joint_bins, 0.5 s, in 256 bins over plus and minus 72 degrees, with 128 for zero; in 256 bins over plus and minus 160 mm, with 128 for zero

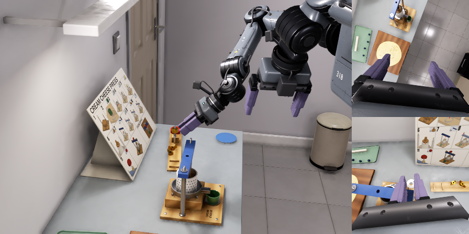R joints 70 71 -102 128 -20 -56 -69, 490 -283 222, 74 -2 -67, -3 -100 -1, 21. L joints 133 56 -101 125 -73 39 -107, 379 173 504, 1 -35 -94, -99 9 -4, 94. Torso joints 586. Base. Camera 729 1018 907, -14 -89 -44, -99 15 3

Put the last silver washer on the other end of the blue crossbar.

129 125 121 132 134 120 127 50 128 128 128 128 128 128 128 255 128 128 128 128
